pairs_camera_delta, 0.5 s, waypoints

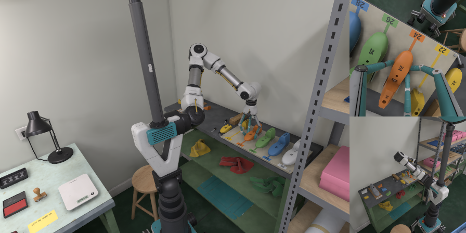R 453 106 1353, 6 88 47, -58 -35 73, 40, tips 0 -52 200, 13 7 200, -12 7 199. Base. Camera 813, -9 -87 -49

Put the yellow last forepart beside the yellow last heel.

position x=+0 y=+0 z=+0 rotation rx=+0.1 ry=+0.5 rz=+0.2 grip=+22 thumb thumb_x=+0 thumb_y=-9 thumb_z=-1 index index_x=+9 index_y=+6 index_z=-1 middle middle_x=-10 middle_y=+6 middle_z=+0 | base forward=+0 left=+0 turn_left=+0.0
